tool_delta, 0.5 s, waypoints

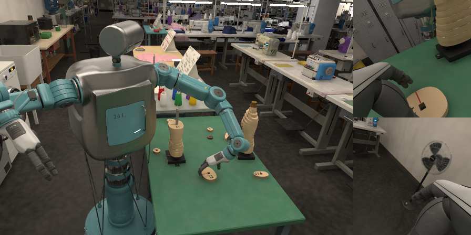R -341 443 559, 24 95 19, 63 0 -78, 96, tips 15 -11 123, 21 103 125, 4 104 125. L 205 823 1026, -11 95 29, 94 0 35, 94, tips 15 8 124, 21 -101 126, 4 -101 125. Base. Camera 866, 2 46 89, 100 -4 0

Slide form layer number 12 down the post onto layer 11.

R500500500t500499500i500501500m500500500 L490498524499500502492t500496500i500503500m500505500 B500500500
